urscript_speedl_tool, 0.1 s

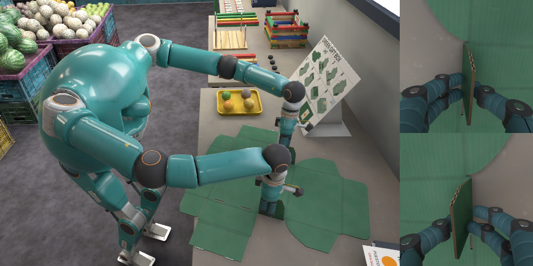R 181 739 555, 6 99 14, -36 15 -92, 13, tips 0 -18 146, 12 16 147, -12 8 147. L 273 738 791, -5 99 -14, -35 -15 -92, 4, tips 0 10 145, 12 -10 146, -12 -11 146. Base. Camera 790, -2 63 78, 100 4 0

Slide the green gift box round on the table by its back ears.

speedl(in_tool([0.000, 0.000, 0.000, 0.00, 0.00, 0.00]), a=5) # right
rq_move(245) # right
set_thumb([0.000, 0.061, -0.020]) # right
set_index([0.000, -0.052, -0.010]) # right
set_middle([0.000, -0.003, -0.019]) # right
speedl(in_tool([0.000, 0.000, 0.000, 0.00, 0.00, 0.00]), a=5) # left
rq_move(255) # left
set_thumb([0.000, -0.012, 0.000]) # left
set_index([0.000, 0.011, 0.000]) # left
set_middle([0.000, 0.011, 0.000]) # left
set_base([0.000, 0.000, 0.00])
